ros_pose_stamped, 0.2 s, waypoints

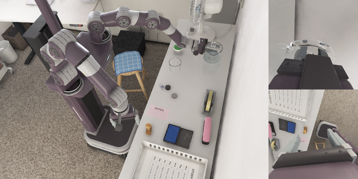R 420 -304 283, 0 0 -100, -90 -44 0, 94. L 734 409 128, 97 11 -20, 20 2 98, 40. Camera 746 -704 1210, -31 51 -80, 93 34 -14
right_pose: {position: {x: 0.4198, y: -0.3043, z: 0.2828}, orientation: {x: -0.847, y: 0.531, z: 0.000, w: 0.002}}
right_gripper: {position: 0.0940}
left_pose: {position: {x: 0.7344, y: 0.4093, z: 0.1280}, orientation: {x: 0.516, y: 0.579, z: 0.472, w: 0.420}}
left_gripper: {position: 0.0398}

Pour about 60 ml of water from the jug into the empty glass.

right_pose: {position: {x: 0.4203, y: -0.3038, z: 0.2829}, orientation: {x: -0.847, y: 0.531, z: 0.000, w: 0.001}}
left_pose: {position: {x: 0.7352, y: 0.4113, z: 0.1380}, orientation: {x: 0.517, y: 0.578, z: 0.472, w: 0.418}}
left_gripper: {position: 0.0651}
